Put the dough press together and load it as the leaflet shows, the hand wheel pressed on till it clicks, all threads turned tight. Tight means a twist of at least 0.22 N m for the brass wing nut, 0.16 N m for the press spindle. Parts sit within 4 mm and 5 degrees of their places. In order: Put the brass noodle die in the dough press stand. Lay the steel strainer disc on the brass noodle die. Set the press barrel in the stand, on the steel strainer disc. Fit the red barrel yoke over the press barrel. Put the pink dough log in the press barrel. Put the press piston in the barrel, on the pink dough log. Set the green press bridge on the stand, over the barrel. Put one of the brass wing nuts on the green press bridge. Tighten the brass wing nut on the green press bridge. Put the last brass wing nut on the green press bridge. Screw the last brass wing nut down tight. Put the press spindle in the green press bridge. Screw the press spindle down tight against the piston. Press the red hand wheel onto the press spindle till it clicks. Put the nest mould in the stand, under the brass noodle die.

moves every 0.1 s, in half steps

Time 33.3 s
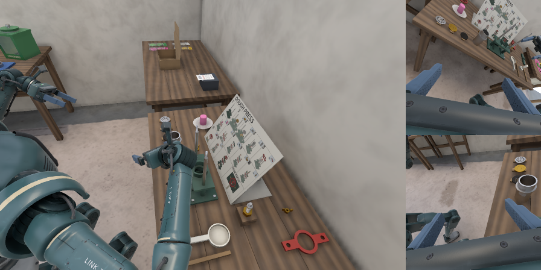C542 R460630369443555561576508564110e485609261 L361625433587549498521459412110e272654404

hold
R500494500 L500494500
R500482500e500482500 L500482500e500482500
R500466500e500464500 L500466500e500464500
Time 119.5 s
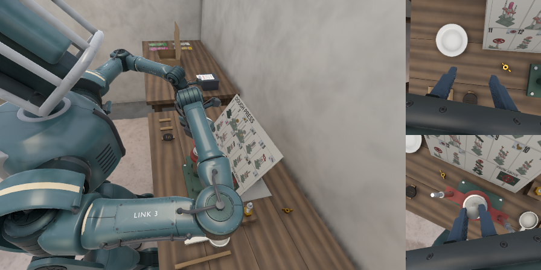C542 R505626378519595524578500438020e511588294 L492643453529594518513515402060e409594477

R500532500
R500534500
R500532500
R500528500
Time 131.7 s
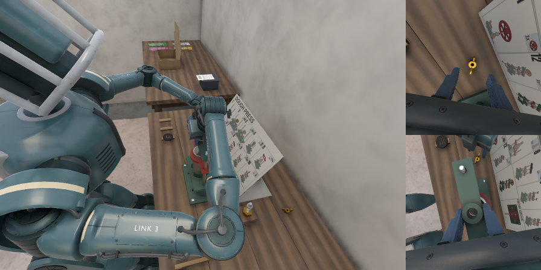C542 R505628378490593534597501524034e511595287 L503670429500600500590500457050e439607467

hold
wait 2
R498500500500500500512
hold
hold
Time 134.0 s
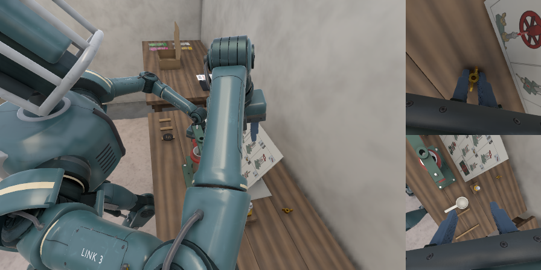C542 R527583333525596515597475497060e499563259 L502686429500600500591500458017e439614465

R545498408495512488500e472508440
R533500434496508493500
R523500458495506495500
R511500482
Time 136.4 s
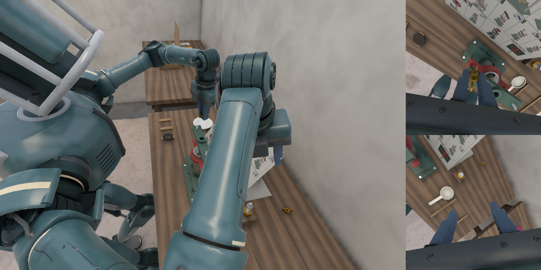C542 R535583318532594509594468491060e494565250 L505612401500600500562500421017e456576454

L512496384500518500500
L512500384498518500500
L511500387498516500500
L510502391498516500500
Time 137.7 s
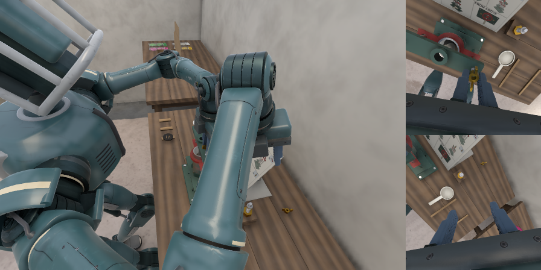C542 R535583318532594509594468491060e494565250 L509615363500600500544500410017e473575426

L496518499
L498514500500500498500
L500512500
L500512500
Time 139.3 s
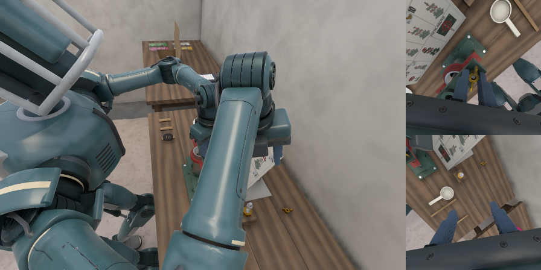C542 R535583318532594509594468491060e494565250 L509621363500600500428501430017e474581427

L500500500
hold
hold
hold
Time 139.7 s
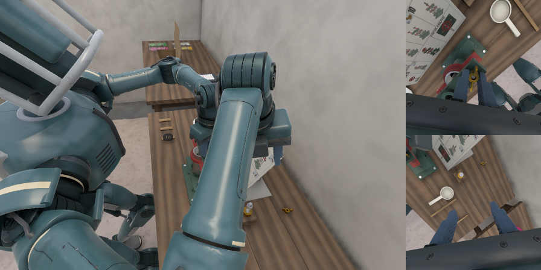C542 R535583318532594509594468491060e494565250 L509621363500600500428500430017e474581427

L500500498500500500510
hold
hold
hold
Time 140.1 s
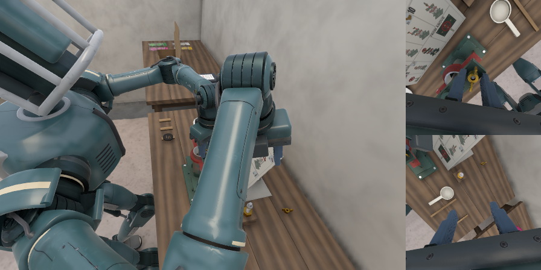C542 R535583318532594509594468491060e494565250 L509621363500600500428500431027e474581427

L499500504500498500523
L498490526500492500500
L499480555500482500500e479486542
L510482562500476500500e475474543
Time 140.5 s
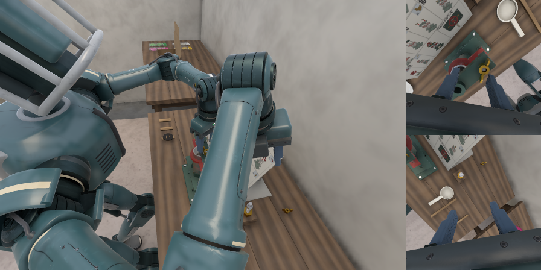C542 R535583318532594509594468491060e494564250 L509619368500600500433501426050e472580432

L526492547500474500500e484476523
L543500519500472500500
L549502491500472500500
L537502468500474500500
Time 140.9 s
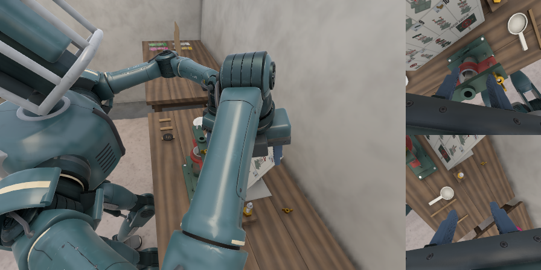C542 R535583318532594509594468491060e494564250 L517618373500600500450500413050e471577432

L515500454500474500500
L481500458500474500500
L453500472500474498500
L440500494500474500500
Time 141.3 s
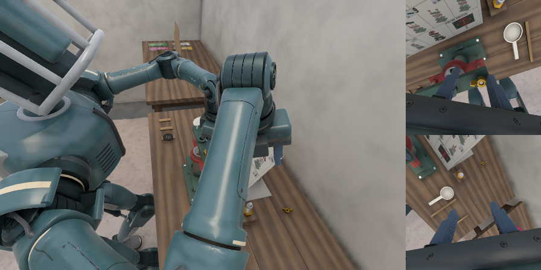C542 R535583318532594509594468491060e494564250 L512618366501600500468501405050e473575427

L438500518500474500500
L457500541500476502500
L485500552500476502500
L517500541500474502500
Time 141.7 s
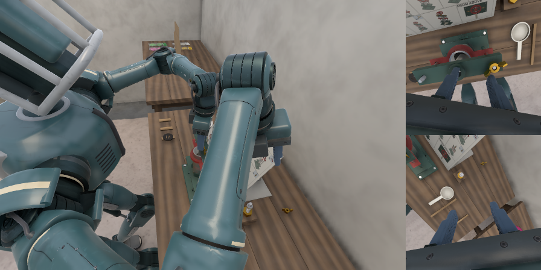C542 R535583318532594509594468491060e494564250 L505618373500600500485500401050e469575436

L543502527500472500500
L549502500500474500500
L543502475502474500500
L514500458502474500500
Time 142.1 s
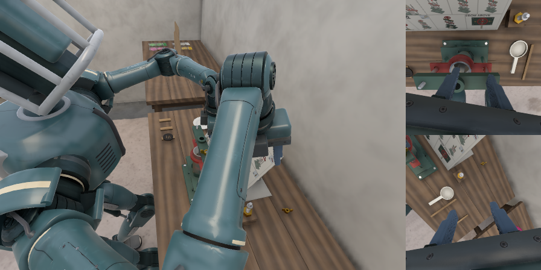C542 R535583318532594509594468491060e494564250 L514618372499600500505500400049e470575433

L485500451500474498500
L456500462499474498500
L437500479498474500500
R498500500 L437500505500476502500
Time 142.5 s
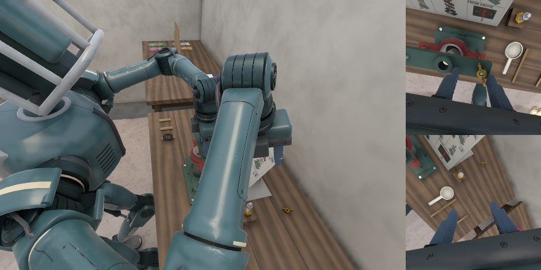C542 R535583318532594509594468491060e494564250 L505618366500600500524500403050e471574431

L454498530500476502500
L485500544500474500500
L515500549500474500500
L538500532500474500500
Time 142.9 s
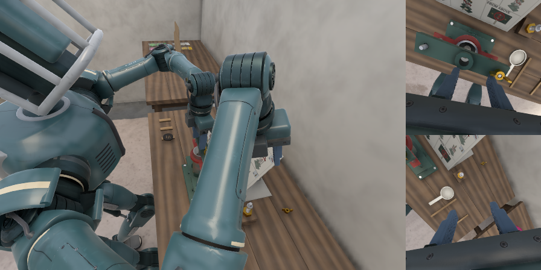C542 R534583318532594509594468491060e494564250 L503618374501600500541499409050e467573438

L550502508501472502500
L542502479502474500500
L521502456500474500500
L490500446499474498500
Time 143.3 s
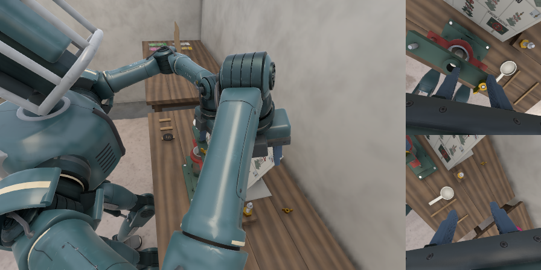C542 R534583318532594509594468491060e494564250 L510618369500600500558500419050e470573433

L463500448500474500500
L444500468500474500500
L438500491500476500500e485482519
L457498523498476500500
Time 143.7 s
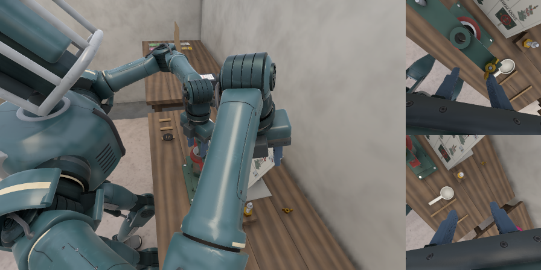C542 R535583318532594509594468491060e494565250 L500618364501600500572500431050e470570431

L479500544500474502500
L509500547500472502500
L534502539500474500500
L546502513502474500500
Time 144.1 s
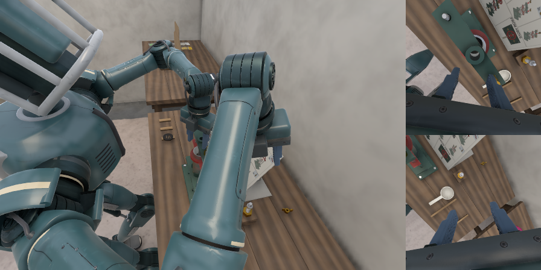C542 R534583318532594509594468491060e494565250 L502619372501600500584499446050e466570438

L543502484500474500500
L525500455500474500500
L505500439500474500500
L477500441500474500500
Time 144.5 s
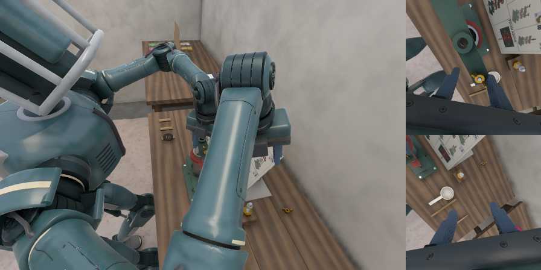C542 R535583318532594509594468491060e494565250 L506619364500600500593500463050e470569430

L458500455500476500500
L488500489500484500500
L541500518
L552502523
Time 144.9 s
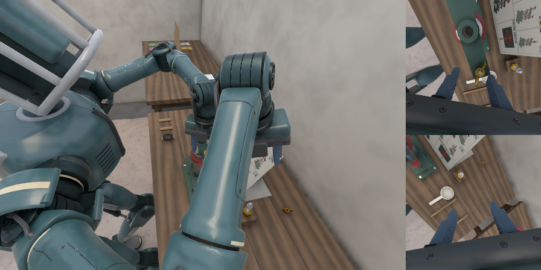C542 R535583318532594509594468491060e494565250 L508619362500600500596500472050e471568427

L524502512500500500500
hold
hold
L500502498500504500484
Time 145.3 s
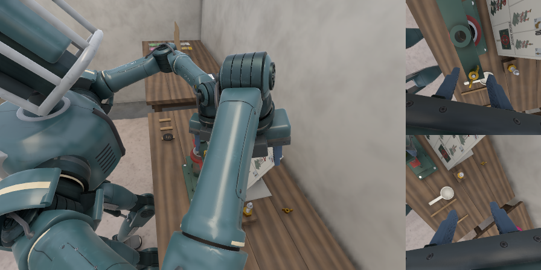C542 R534583318532594509594468491060e494565250 L509619363500600500596500472050e471569427

L500506498500510500500
L499510498500514500500
L499512498500516498500
L500510500500514498500
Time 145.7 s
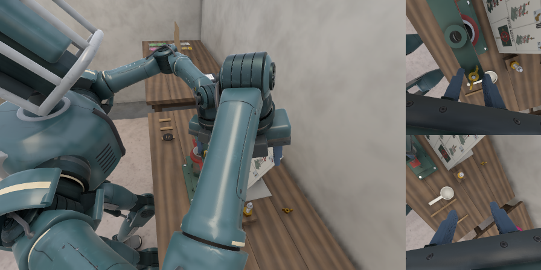C542 R535583318532594509594468491060e494565250 L509621363501600501593499463034e471570427

L500508500500508500500
L500504500498504500500
hold
L500500500500500500500
